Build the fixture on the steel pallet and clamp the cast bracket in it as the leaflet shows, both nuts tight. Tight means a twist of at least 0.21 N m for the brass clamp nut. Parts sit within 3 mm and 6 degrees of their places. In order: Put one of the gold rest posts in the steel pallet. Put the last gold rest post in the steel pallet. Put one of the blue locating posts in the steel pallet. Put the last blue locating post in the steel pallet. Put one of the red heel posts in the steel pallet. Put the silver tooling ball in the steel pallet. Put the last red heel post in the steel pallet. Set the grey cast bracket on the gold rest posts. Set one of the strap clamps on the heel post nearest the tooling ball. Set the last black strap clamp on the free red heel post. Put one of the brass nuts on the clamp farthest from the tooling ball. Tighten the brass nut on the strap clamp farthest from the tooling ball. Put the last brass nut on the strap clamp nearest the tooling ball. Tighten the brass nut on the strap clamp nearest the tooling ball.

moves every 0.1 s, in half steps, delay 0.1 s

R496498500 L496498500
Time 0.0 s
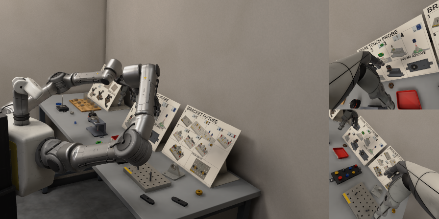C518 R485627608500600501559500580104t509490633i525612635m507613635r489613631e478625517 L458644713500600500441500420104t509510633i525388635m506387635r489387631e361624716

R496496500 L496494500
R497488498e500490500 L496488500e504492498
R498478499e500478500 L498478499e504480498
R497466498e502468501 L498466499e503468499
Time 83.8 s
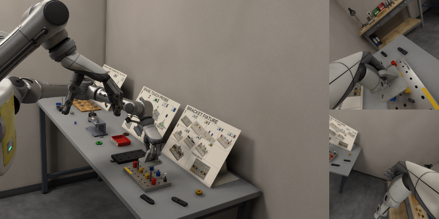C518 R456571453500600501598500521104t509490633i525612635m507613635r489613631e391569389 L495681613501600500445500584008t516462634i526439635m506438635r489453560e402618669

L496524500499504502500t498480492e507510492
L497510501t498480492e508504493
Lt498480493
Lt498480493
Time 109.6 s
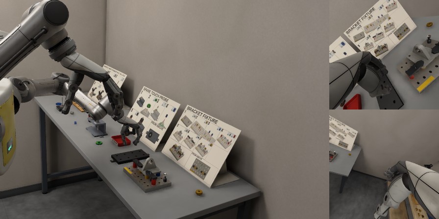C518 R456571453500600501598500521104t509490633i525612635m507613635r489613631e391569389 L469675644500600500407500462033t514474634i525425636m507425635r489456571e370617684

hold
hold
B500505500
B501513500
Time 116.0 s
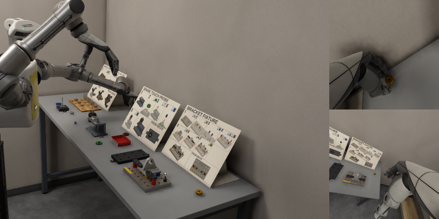C518 R440570565500600501598500521104t509490633i525612635m507613635r489613631e376569501 L461697841501600501417502444032t514475635i525424636m506431635r489456571e362625792

L510528499m501486501
Lm501484501
Lm501483501
L510510499m501481502
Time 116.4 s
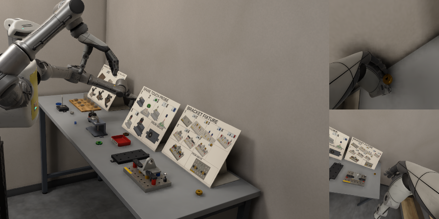C518 R440571565500600501598500521104t509490633i525612635m507613635r489613631e376569501 L461701841502600502417503444031t514475634i525424636m506431634r489456571e362627791

Lm501480502
L513512498492502509500m501479502
L516514496490504513500m501479501
Lm502478501
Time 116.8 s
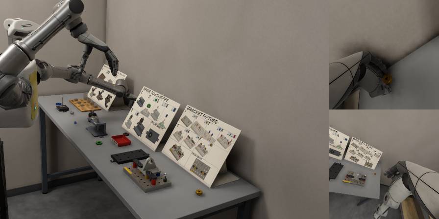C518 R440570564500600501598500521104t509490633i525612635m507613635r489613631e376569501 L461701841502600501417502444033t514475634i525424636m506429635r489456571e362628791

Lm502478500
Lm502477500
hold
Lm503476500
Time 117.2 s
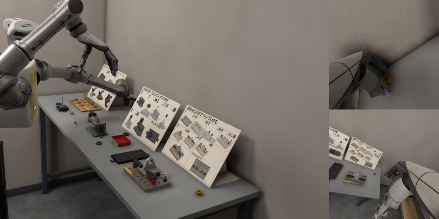C518 R439570564500600501598499521104t509490633i525612635m507613635r489613631e376569501 L461701841502600501417502444033t514475634i525424636m506427635r489456571e363628791

L520514498492504514500m503476500
L523516497491506516500m503475500
hold
L524518498m503474500
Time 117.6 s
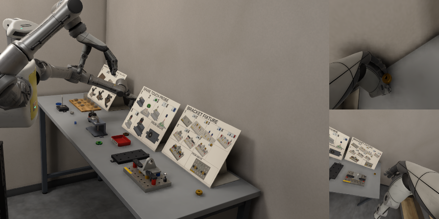C518 R439570564501600501598499521104t509490633i525612635m507613635r489613631e376569501 L461701840501600500417501444033t514475634i525424636m506427635r489456571e364628791

Lm504474500
hold
hold
L529520498491504516500
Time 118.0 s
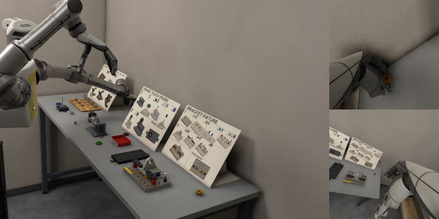C518 R439570564500600501598499521104t509490633i525612635m507613635r489613631e376568501 L461701841501600501417502445034t514475634i526424636m506427635r489456571e364628790

L532520497490504517500
Lm505473500
L532520497
hold
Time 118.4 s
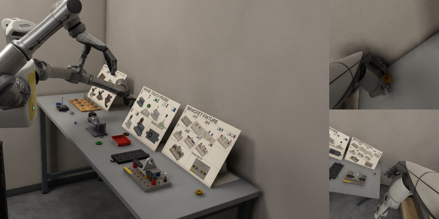C518 R439570564501600501598499521104t509490633i525612635m507613635r489613631e376568501 L461701841501600502416502446033t514475634i526424636m506428635r489456571e365628790

hold
L509512508499500502500t500498500i500502500m505474501
hold
L510508506m505475500
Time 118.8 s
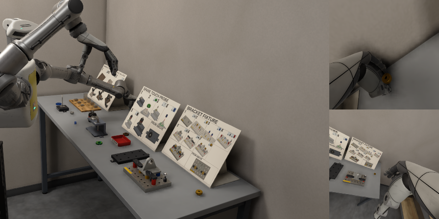C518 R440571564500600501598500521104t509490633i525612635m507613635r489613631e376568501 L461701841505600504417506445032t514474634i525425636m509427636r489456571e361628791

Lm504475500
Lt500499500
Li500499499m502476499
L515502497489498515500t500502500i500498500m501476499
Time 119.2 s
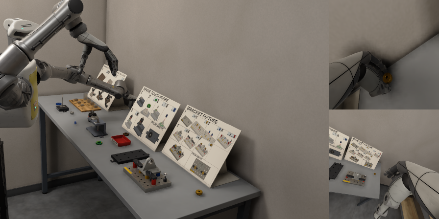C518 R440570564500600501598499521104t509490633i525612635m507613635r489613631e376569501 L460702842504600504416506445031t515472634i526425636m510425636r489456571e361628791

L514496496486488517500t500503500m500476499
L514490496487470515500m499477499
L513486498491452511500t500501500m498478499
L510482503495436509500
